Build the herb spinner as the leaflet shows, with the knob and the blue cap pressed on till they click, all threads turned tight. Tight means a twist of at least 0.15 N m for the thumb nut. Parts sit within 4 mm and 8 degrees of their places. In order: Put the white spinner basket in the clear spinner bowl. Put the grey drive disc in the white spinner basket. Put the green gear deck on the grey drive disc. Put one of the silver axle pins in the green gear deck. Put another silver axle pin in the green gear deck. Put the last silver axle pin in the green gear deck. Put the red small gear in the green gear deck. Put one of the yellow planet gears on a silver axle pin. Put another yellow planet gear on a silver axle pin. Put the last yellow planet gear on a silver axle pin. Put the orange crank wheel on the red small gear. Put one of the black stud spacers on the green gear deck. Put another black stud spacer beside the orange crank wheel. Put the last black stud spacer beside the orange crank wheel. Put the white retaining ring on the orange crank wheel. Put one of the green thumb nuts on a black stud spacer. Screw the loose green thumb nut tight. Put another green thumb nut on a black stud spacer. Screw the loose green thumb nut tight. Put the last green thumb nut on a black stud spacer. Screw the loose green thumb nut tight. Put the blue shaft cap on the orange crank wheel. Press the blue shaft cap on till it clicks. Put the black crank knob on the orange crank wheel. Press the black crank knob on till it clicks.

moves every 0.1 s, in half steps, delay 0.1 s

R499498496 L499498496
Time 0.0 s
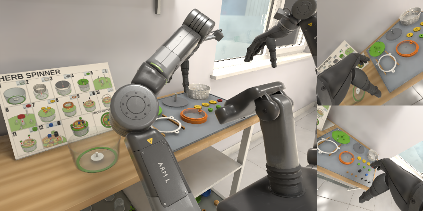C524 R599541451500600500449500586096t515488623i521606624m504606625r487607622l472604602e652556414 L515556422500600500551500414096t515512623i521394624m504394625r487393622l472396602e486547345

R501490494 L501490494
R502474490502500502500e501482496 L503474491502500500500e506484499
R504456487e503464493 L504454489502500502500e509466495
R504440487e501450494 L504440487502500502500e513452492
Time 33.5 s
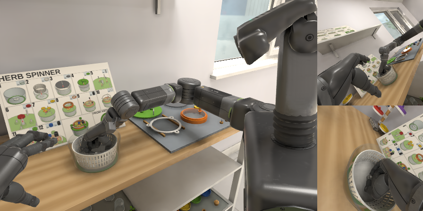C524 R447615397500600500400500507005t519532607i518559608m506545562r490543556l478542551e531571448 L442572330512564576490577437096t515512623i521394624m504394625r487393622l472396602e482559221

Rt500499500i500501500
Rt500498500i499502500
Rt500497500
R502496502t500497500i500502499
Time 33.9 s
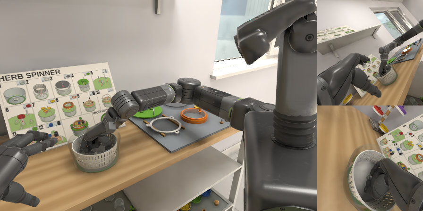C524 R447615397500600500400500507008t519530607i518562608m506545562r490543556l478542551e531571448 L442572330512564576490577437096t515512623i521394624m504394625r487393622l472396602e482559221

R502494502t499493499i499508499m500499504r500499502l500499501
R504488501t499493500i499509500m500498507r500498506l500498505
R504472499t498496499m500498507r500499504l500499503
R502448500t499499500m500500506r500498504l501498503
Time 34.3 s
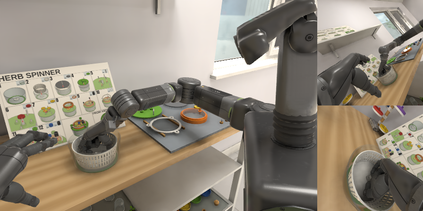C524 R447613397500600500400500507019t518522607i517570608m506543569r490541560l478540555e531570448 L442572330512564576490577437096t515512623i521394624m504394625r487393622l472396602e482559221

R502418500i500501500m500501505r500499505l501498503
R502400502
R505406503r500501503e497454492
R507430505l500500501e501464496
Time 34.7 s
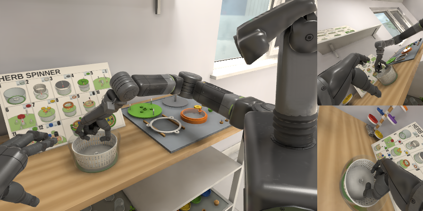C524 R447595397500600500400500507020t517522607i517571608m506544574r490540565l479538558e530562447 L442572330512564576490577437096t515512623i521394624m504394625r487393622l472396602e482559221

R512456510r500500501
R519472517500502500500l500501501
R536486535500508500500
R555492552500512500500
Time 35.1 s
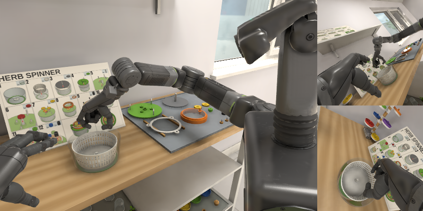C524 R451589400500600500400500510020t517522607i517571608m506544574r490540566l478539559e534559449 L442572330512564576490577437096t515512623i521394624m504394625r487393622l472396602e482559221

R571496568500514500500l501500501
R581498576498516500500
R585500580500516500500e596508544
R586500582500518498500e599506537
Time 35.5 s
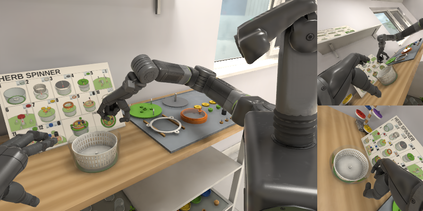C524 R464589413499600500402499519020t517522607i517571608m506544574r490540566l479539560e545561456 L442572330512564576490577437096t515512623i521394624m504394625r487393622l472396602e482559221

R586500582500518498500e600512531
R586502582500518498500e603514524
R584504582500516500500
R582504582500516500500
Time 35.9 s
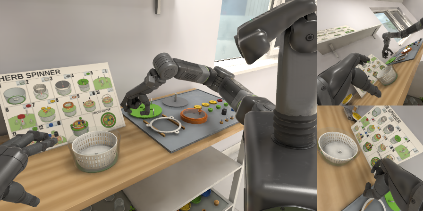C524 R483589431500600500405500532020t517522607i517571608m506544574r490540566l479539560e572564463 L442572330512564576490577437096t515512623i521394624m504394625r487393622l472396602e482558221

R576506587500518498500
R569502592500518498500
R560500600502518500500
R555500603502518500500
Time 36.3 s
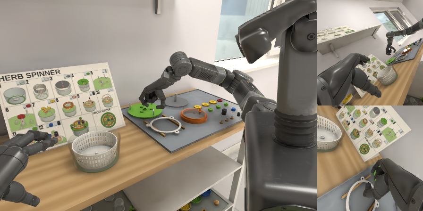C524 R497591450500600500410500543020t517522607i517571608m506544574r490540566l479539560e591568463 L442572330512564576490577437096t515512623i521394624m504394625r487393622l472396602e482559222

R551500603500518500500
R547498606500518500500
R543498607500516500500
R541498607502516500500
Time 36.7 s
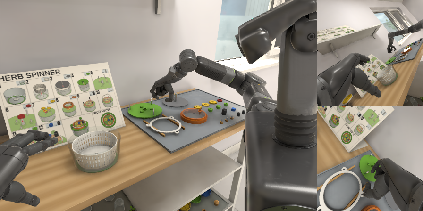C524 R507591471500600499416500554020t517522607i517571608m506544574r490540566l479539560e602569461 L442572330512564576490577437096t515512623i521394624m504394625r487393622l472396602e482559222

R541498607502518500500
R541496605502518500500
R541496607500518500500
R541498607500516500500
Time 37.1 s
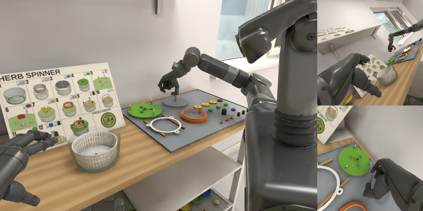C524 R515591493500600499423500564020t517522607i517571608m506544574r490540566l479539560e605570459 L442572330512564576490577436096t515512623i521394624m504394625r487393622l472396602e482559222

R541498607502518500500
R541498605502518500500
R535500592502516500500
R530504574502512500500
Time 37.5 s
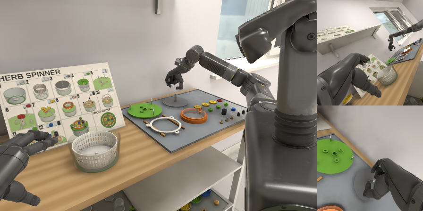C524 R522591512500600499430501572020t517522607i517571608m506544574r490540566l479539560e604570460 L442572330512564576490577436096t515512623i521394624m504394625r487393622l472396602e482559222

R520512550502508500500
R513518530
R506528515502504500500
R505532507
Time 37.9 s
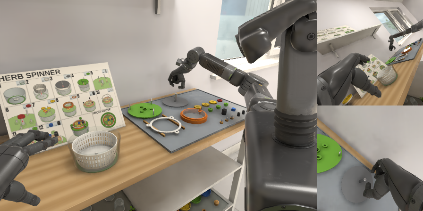C524 R526594522500600499434501575020t517522607i517571608m506544574r490540566l479539560e602570460 L442572330512564576490577436096t515512623i521394624m504394625r487393622l472396602e482559222

R502530502
R502524498
R502512498
hold
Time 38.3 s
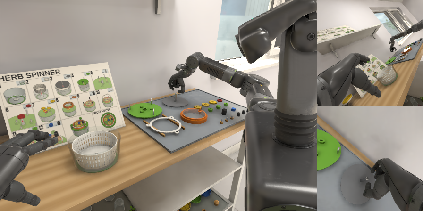C524 R526601523501600500435500576020t517522607i517571608m506544574r490540566l479539560e604570460 L442572330512564576490576436096t515512623i521394624m504394625r487393622l472396602e482559222

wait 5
R499494494
hold
hold
hold
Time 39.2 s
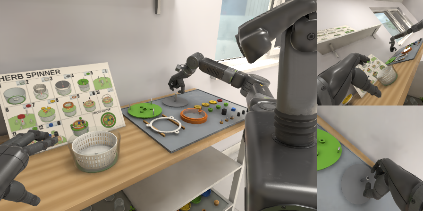C524 R526601522500600500435500576020t517522607i517571608m506544574r490540566l479539560e604570460 L442572330512564576490576436096t515512623i521394624m504394625r487393622l472396602e482559222

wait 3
R500506498t500505500i500495500
R500514498
R500522498i500495500
R502524498t500502500i500495500
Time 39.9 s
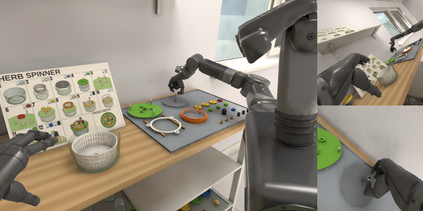C524 R526604523500600500435500576013t517527607i517566608m506544574r490540566l479539560e604570460 L442572330512564576490577436096t515512623i521394624m504394625r487393622l472396602e482559222

R502520498i500495500
R502514498t501502500i501495500
Rt501503500i501495500
R500500498t500504500i500495500
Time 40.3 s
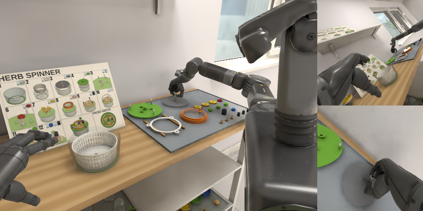C524 R526607523500600500434500576009t518529607i518561608m507544574r490540566l479539560e605570460 L442572330512564576490576436096t515512623i521394624m504394625r487393622l472396602e482559222

Rt500504500i501495500
Rt500504500i501495500
Rt500504500i500500499
Rt500501498i500497498
Rt501506496i501493496m500500498r500501498l500500498
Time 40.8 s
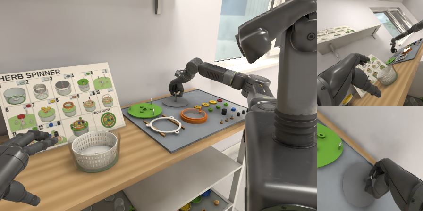C524 R525607523500600500435500576002t518533607i519557608m507544574r490540566l479539560e605570460 L442572330512564576490577436096t515512623i521394624m504394625r487393622l472396602e482559222

R502494498t501510494i502488493m500500497r500500497
R502480498t501511494m500500497r500500497l501500497
R501460496t501512494i503487493m500500497r500500497
R501438494t501510495i503489494m500500497r500500497l501501497
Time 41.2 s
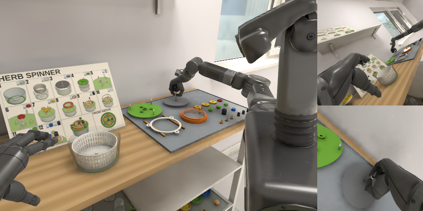C524 R526606523500600500435500576001t518534606i519556608m507544571r490540563l479539557e605570460 L442572330512564576490576436096t515512623i521394624m504394625r487393622l472396602e482559222

R499426492t500506497i502492496m500500497r500500497
R496436484500498500500t500505498m500500497r500500497l500500498
R492456477500496500500t502506497i496492495m500500497r500500497l500500498
R487472457500494500500t502508496i499490494m500500497l500500498
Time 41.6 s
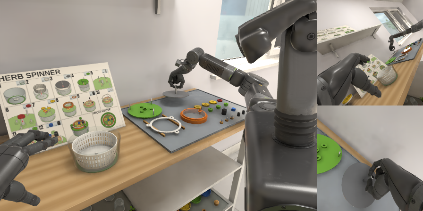C524 R525594521500600500434500575001t517534606i521556609m507544567r490540559l479540554e602570460 L442572330512564576490577436096t515512623i521394624m504394625r487393622l472396602e482558222

R480480436500492500500t502509495i501489493m500500497r500501498l500501498
R472488411500488500500t502510494i502488492m500501498
R464494396500486500500t501512494i502487491l500501499
R462494388500484500500t502512494m500501499r499501499l500501499
